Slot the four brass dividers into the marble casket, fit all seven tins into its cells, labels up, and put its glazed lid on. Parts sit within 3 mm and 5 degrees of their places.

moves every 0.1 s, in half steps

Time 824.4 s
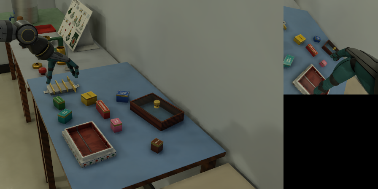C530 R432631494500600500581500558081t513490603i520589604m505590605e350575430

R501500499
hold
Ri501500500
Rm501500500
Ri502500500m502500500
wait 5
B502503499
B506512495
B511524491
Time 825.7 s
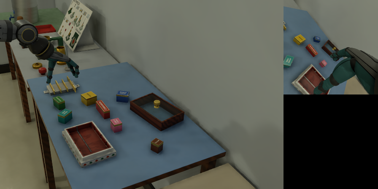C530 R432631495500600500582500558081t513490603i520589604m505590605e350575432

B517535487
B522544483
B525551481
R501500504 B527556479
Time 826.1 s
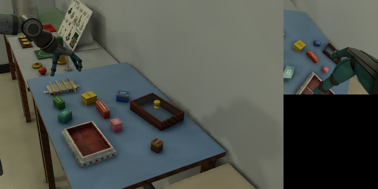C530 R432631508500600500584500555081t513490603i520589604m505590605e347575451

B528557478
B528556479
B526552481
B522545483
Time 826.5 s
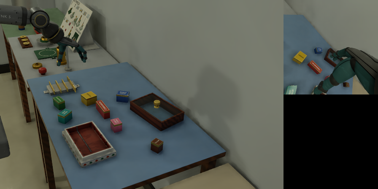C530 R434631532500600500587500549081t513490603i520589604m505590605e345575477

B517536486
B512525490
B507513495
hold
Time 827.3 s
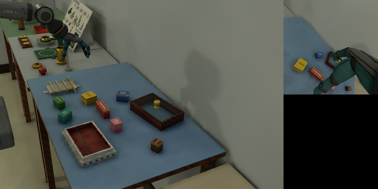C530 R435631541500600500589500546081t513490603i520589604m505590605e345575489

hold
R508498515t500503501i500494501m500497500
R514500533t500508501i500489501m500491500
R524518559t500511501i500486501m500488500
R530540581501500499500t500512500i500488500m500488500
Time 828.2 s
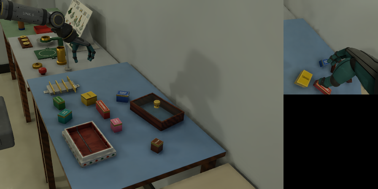C530 R439641560501600500589499546046t513509605i520566606m505568605e359576498

R423604597504500496500t500510500i500494500m500488500
R412604591504500496500t500510500i500494500m500495500
R413604588503500494500t500503500i500495500m500494500
R418604588503500494500t500504500
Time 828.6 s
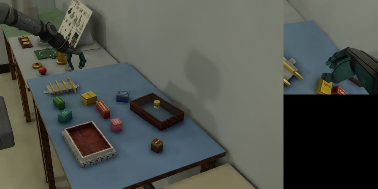C530 R426661578504600501589496545021t513522605i520555606m505556605e362579506

R435600583t500504499i500497499m500497499
R454594574503500497500t501514496i499493497m500494497
R473580557t500502500i500499500m500499500
R484564539t501507498i500497499m500496499
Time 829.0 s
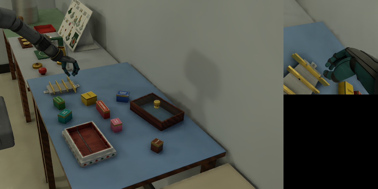C530 R417677590506600502589494545007t513530603i519549604m505551604e365584519

R492540521t499495501i501504501m500502501
R497520508t500496501m500502501
R501506501501500499500
R501500499t500498501
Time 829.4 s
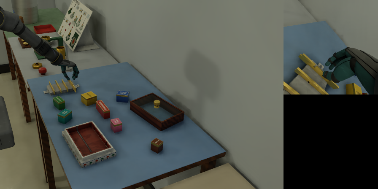C530 R416682593506600502589494545013t513527604i520552605m505552605e365587523

hold
hold
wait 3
R503498497
hold
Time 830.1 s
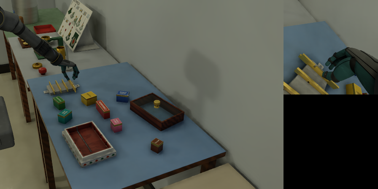C530 R416682593506600503589493545015t513526605i520553605m505553605e365587523

hold
hold
hold
R501510499
R500522500501498501500
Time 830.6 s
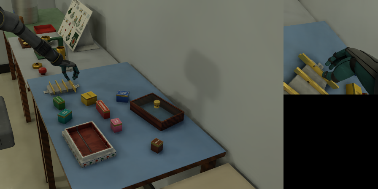C530 R416682593506600503589493546015t513526605i520553605m505553605e365587523

R500532500
R499534499t500503500i500498500m500497500
R500524497t500505500i500496500m500495500
R500514497t500505500i500496500m500495500
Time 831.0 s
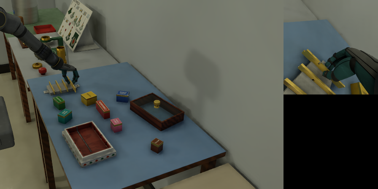C530 R416687593506600503588493546010t513528605i520551605m505550605e365588525

R501506499t500505500i500495500m500495500
Rt500505500i500495500m500495500
Rt500505500i500495500m500495500
Rt500500499i499495500m500499500
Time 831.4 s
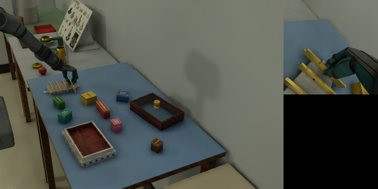C530 R416688593506600503588493546001t513532605i521546606m505546606e365589526

Rt500504499i499499500m500498499
Rt501509497i499498499m500496498
Rt501514496i499496498m499494497
Rt501513495i499495497
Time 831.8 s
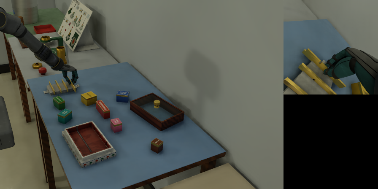C530 R416688593506600503588493546000t513533605i520546606m505545606e365589526

Ri499494497m499493496
hold
R501486499i498494498
R501466499
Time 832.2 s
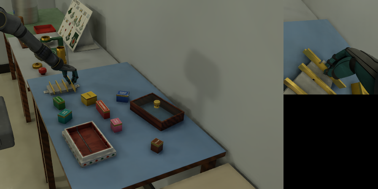C530 R416688593506600503588493546000t513533604i520545605m505545605e365589526

R506444486500510500500
R513426464500528500500
R520426439501548501500
R523436419501564501500
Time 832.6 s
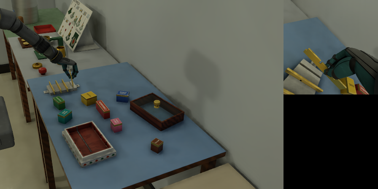C530 R417678589506600503593493535000t513533604i520546605m505545605e364584520

R527454408500574500500
R530468405500578500500
R531482404499578501500
R531490404499578501500
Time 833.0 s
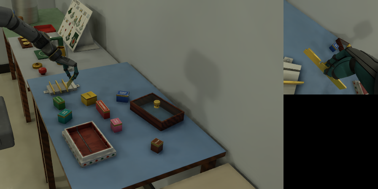C530 R422671572507600501599494489000t513533604i520546605m505545605e362582515

R531496404499580501500
R531498404499580499500
R531500404499580499500
R531500404499580499500
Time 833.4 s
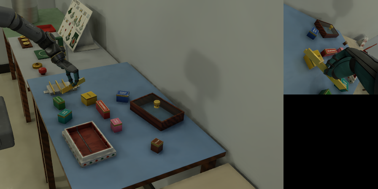C530 R427671556506600498584493447000t513533604i520546605m505545605e363582515

R531498404499578501500
R533498402499578501500
R531498404499578501500
R531500404500578500500
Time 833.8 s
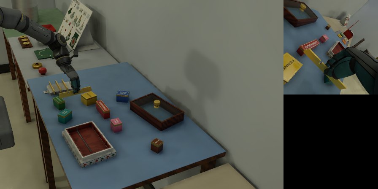C530 R432671541504600495553494416000t513533604i520546605m505545605e367584516

R531500404500578500500
R531500404500578500500
R531498404499578501500
R531498404499578501500
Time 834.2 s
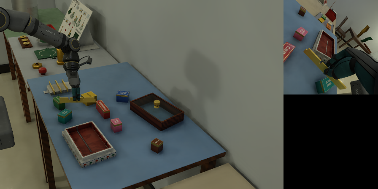C530 R437671525501600494512494401000t513533604i520546605m505545605e373586516

R531498404499578501500
R531500404500578500500
R531500404499576499500
R531500404499576499500t500512496m500494498
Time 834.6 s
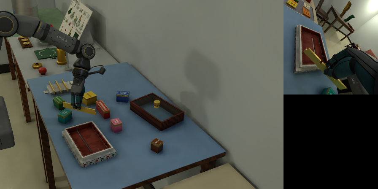C530 R442671509499600494468493405000t513533604i520546605m505545605e381590515

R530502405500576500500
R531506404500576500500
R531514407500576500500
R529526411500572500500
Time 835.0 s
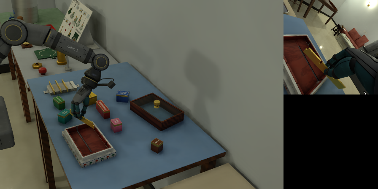C530 R446672494496600495431493428000t512533605i520546605m505545606e391597512

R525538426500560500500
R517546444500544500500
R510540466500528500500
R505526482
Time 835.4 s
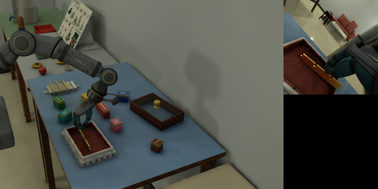C530 R449679485494600496415493447000t512537603i519543605m505543605e399605507

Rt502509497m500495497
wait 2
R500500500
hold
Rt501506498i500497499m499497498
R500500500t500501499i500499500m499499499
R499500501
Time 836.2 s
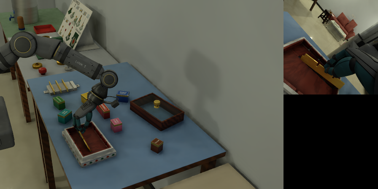C530 R449680485494600496415493448000t513537604i520544605m505543605e400606507

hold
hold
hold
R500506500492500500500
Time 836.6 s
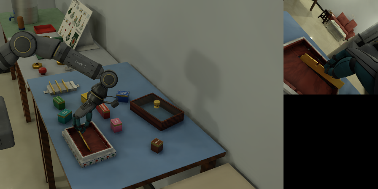C530 R449680485495600496415493448000t513536603i520544605m505543605e400606507

R501512501483500499500
R500516503473500500500
R500518503470500500500
hold
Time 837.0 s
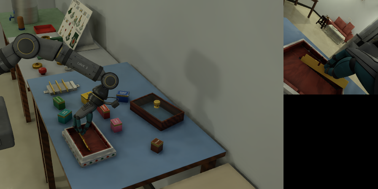C530 R449683485494598482415486450000t513536603i520544605m505543605e401609510

hold
hold
R499500499497500500500
R500500500
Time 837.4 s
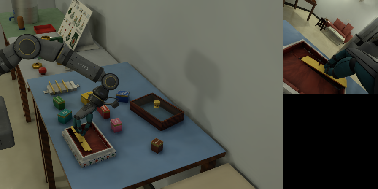C530 R449683485495598479415484450000t513536603i520544605m505543605e401610511

hold
hold
R503502500496500501500
R504502502489502502500
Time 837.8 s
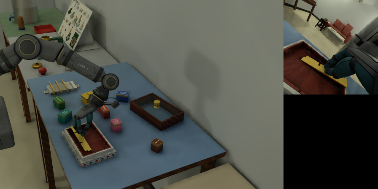C530 R449683485494597478415484450000t513536603i520544605m505543605e401610512

R507504505481504503500
R507506505479506503500
R508506503481506503500
R507506502484504504500
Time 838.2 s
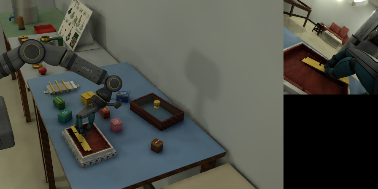C530 R450684485491594467414476455000t513536603i520544605m505543605e403616513

R504510502
R501514501
R500512500
hold
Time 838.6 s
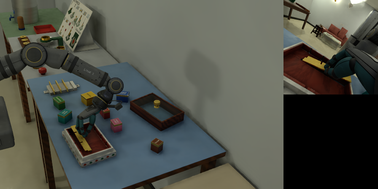C530 R450686485490593464414474457000t513536604i520544605m505542604e404619514

hold
hold
R500494500m500500501
R500486500503500500500t500503500i500499500
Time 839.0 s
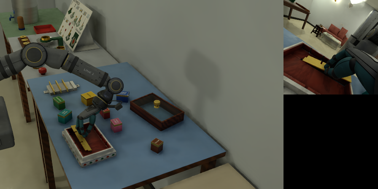C530 R450686485490593464414474457000t513536604i520544605m505542604e405619514

R497484497511498501500t500498500i500503500m501504501
R496488496518498502500t500489501i501511501m501511501
R495494491524498502500t500483500i502514500m500516500
R495498491527498503500i500513500m500514500
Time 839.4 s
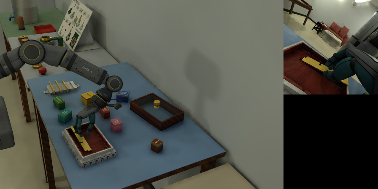C530 R450684485490596474414478453017t513525604i521555605m506555605e404616512

R493498493527498503500t500491500
R493498493527498503500e498474472
R493498493527498503500
R496498493527498503500
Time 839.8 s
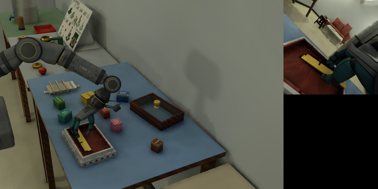C530 R449684484489598486415483450029t513519604i520560605m506560605e403611508

R496498493527498503500
R495498491527498503500
R493498493525498504500
R493498493524498502500
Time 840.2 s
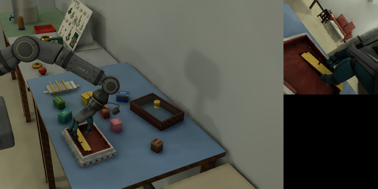C530 R448684484487599501416490447029t513518604i520560605m506560605e403609504

R496498496518500502500
hold
hold
hold
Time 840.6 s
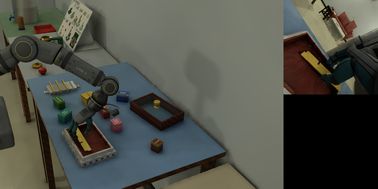C530 R447684483486599509416493446029t513518604i520560605m506560605e403608502

hold
R500508503494500508500
R500518506488500516500
R501524507486500521500
R500522506488502519500
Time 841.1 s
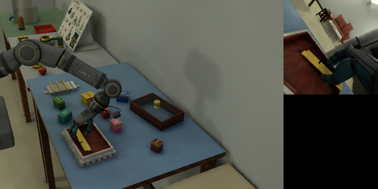C530 R447686484480598505417485447029t513518604i520560605m506560605e405613503

R500516503
R500510500497504506500
R503506500500506500500
R504502502503508494500
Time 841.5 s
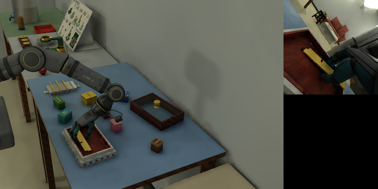C530 R447688484475597502417479449029t513519604i520560605m506560605e407617503

R506500503506508489500
R507498505509506483500
R507496505511504479500
R507494505511504479500
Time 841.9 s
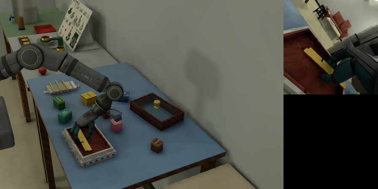C530 R448688485483598507413488451029t513519604i520560605m506561605e406614502

hold
R504496502505502493500
hold
hold
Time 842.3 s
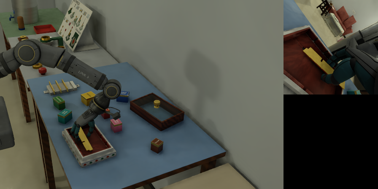C530 R449687485489599510412495452029t513519604i520560605m506561605e405611502

R500500500
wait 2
R499500499500502497500
R499504499
R497510500
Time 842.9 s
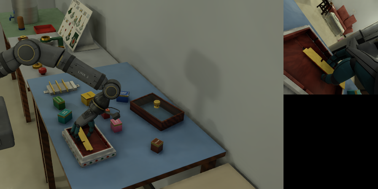C530 R449688485490599511412496453029t513519604i520560605m506561605e404610502

R499510501
R503508503
R506502503
R506500503
